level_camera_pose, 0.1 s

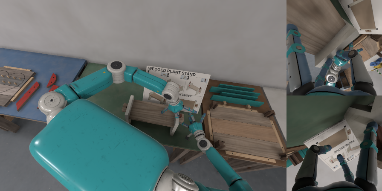R 330 798 391, -12 28 95, -25 -94 24, 24, tips 0 -19 123, 92 0 113, 0 19 123, -95 0 110. L 225 701 364, 38 92 -8, 19 0 98, 19, tips 0 17 123, 96 0 109, 0 -16 123, -96 0 109. Base. Camera 878, 2 82 57, 100 -2 0
R583700348488528595475406524024t500500500i500500500m500500500r500500500 L556675341538592492519500598019t500500500i500500500m500500500r500500500 B500500500

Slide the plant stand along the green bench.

R582694349486526595488404525024i511500488r499500499 L556681341536593493520500598044t500510505m500485506
